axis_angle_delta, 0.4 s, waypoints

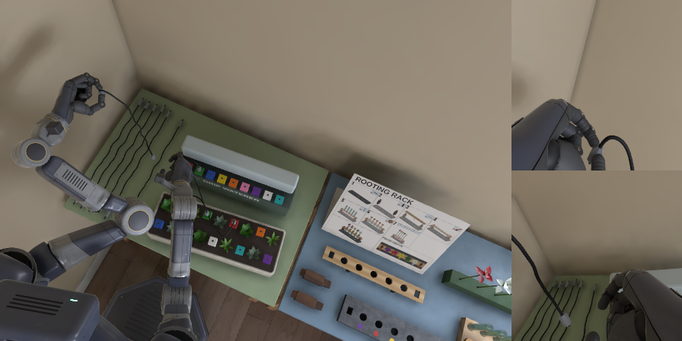R 556 108 243, 8 74 -67, 99 -11 0, 17, tips 17 25 106, 17 70 108, 6 44 74, -10 40 66, -21 39 59. L 573 245 583, 75 -49 -45, -66 -66 -38, 2, tips 16 -34 107, 18 -57 109, 6 -45 62, -10 -43 55, -22 -42 51. Base. Camera 200 -272 1477, 36 7 -93, 40 -91 8

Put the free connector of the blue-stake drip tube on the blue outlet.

right position: 1.8 3.5 -4.0; rotation: -0.94 0.34 0.00 0.7; gripper: 1.7; thumb: 0.0 0.0 0.0; index: 0.0 0.0 0.0; middle: 0.0 0.0 0.0; ring: 0.0 0.0 0.0; little: 0.1 0.0 0.0
left position: 0.0 0.0 0.0; gripper: 0.0; thumb: 0.1 -1.0 -0.5; index: 0.2 1.0 -0.6; middle: 0.0 0.0 0.1; ring: 0.0 0.0 0.0; little: 0.0 0.0 0.0
